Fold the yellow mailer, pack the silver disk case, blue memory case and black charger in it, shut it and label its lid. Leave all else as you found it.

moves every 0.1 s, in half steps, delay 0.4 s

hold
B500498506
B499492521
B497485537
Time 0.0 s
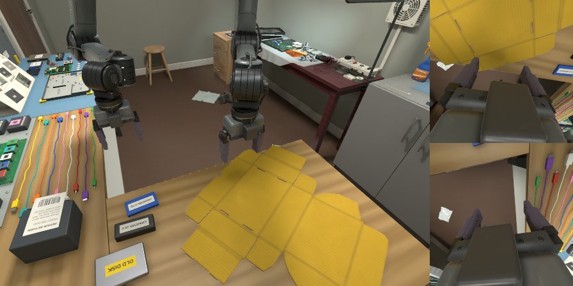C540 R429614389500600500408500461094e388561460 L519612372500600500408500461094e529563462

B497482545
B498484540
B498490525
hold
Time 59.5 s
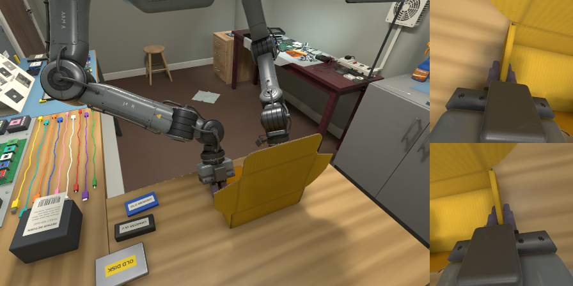C540 R506640347517584449406497465014e413560381 L559643368523584452408503461015e551573482

R494500496
hold
R494500496
hold
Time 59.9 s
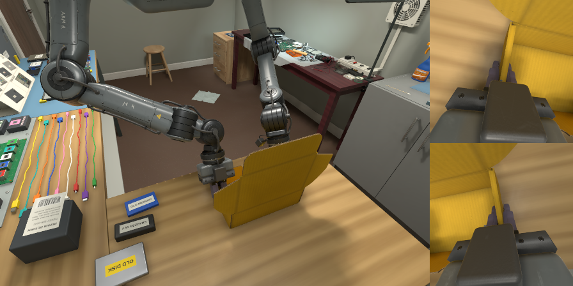C540 R506640347517584449406497465013e413560381 L559643368523584452408503461015e551573482

hold
R494502496497504503508
R494506496
R494512496
R494520496e515496495
R494526496
R492534496
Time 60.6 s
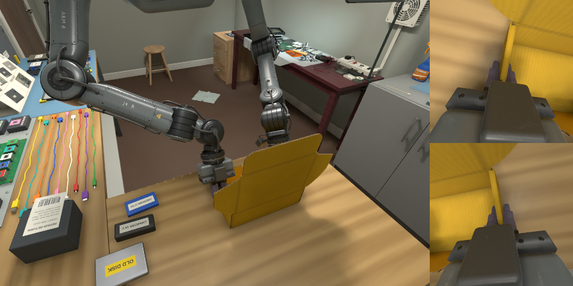C540 R506640347517584449407497465013e413560380 L559643368523584452408503461015e551573482

R492540496
hold
hold
hold
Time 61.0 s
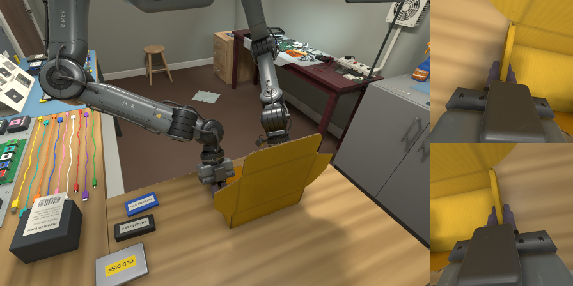C540 R506642347516584448406497465015e414560380 L559643368523584452408503461015e551573482

R495522498
R495522498496502501500
hold
R495520498496502501510 L502522506499498496510
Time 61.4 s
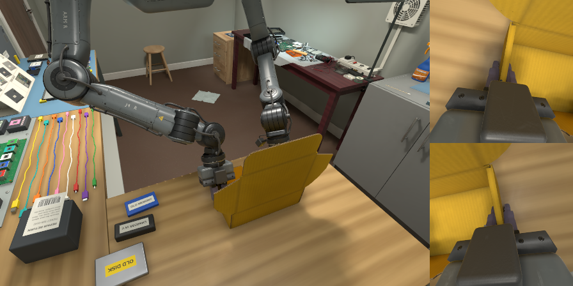C540 R506643347516585449406497466015e415560380 L559643368523584452408503461015e551573482

R495516498496502501506 L502518506499498496506
R495510498496502501515 L501512504499498496516
R495504498 L501506504
R497492499498500501500 L499494504499500498519
R495458504506498500500 L498456507501502502500
R494420508515498499509 L500416506499504504531
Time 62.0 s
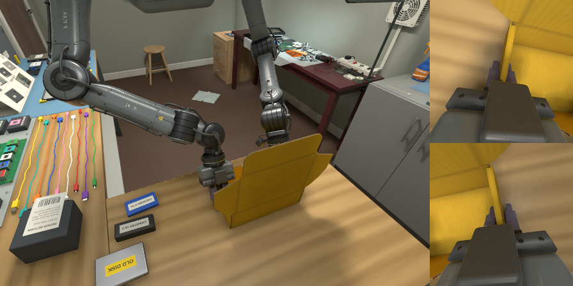C540 R506643347515585449406497466025e415560380 L559643368523584452408503461016e551573482

R484412503517502500500 L510406505499506504500
R470426498515506501505e491536554 L519420506496510501511
R452454491509518501500e491528548 L520446504489516493500
R441478482503530501506e486520539 L519470500482522485503
